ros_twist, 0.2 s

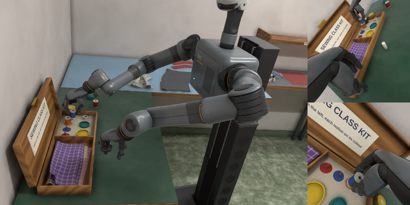R 689 -184 904, 10 -2 -99, 98 -17 10, 21, tips 17 27 124, 25 64 125, 6 64 124, -14 42 56. L 553 184 937, 1 1 -100, -65 76 0, 40, tips 17 -19 124, 26 -75 125, 6 -75 125, -13 -40 67. Camera 715 984 1625, -31 -82 -48, -95 29 12

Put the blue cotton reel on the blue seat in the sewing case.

right_twist: {linear: {x: 0.046, y: 0.057, z: -0.008}, angular: {x: 0.00, y: 0.00, z: 0.00}}
right_gripper: {position: 0.006}
right_thumb: {thumb_x: 0.000, thumb_y: 0.000, thumb_z: 0.000}
right_index: {index_x: 0.000, index_y: 0.000, index_z: 0.000}
right_middle: {middle_x: 0.000, middle_y: 0.000, middle_z: 0.000}
right_ring: {ring_x: 0.000, ring_y: 0.000, ring_z: 0.000}
left_twist: {linear: {x: 0.000, y: 0.000, z: 0.000}, angular: {x: 0.00, y: 0.00, z: 0.00}}
left_gripper: {position: 0.040}
left_thumb: {thumb_x: 0.000, thumb_y: 0.000, thumb_z: 0.000}
left_index: {index_x: 0.000, index_y: 0.000, index_z: 0.000}
left_middle: {middle_x: 0.000, middle_y: 0.000, middle_z: 0.000}
left_ring: {ring_x: 0.000, ring_y: 0.000, ring_z: 0.000}
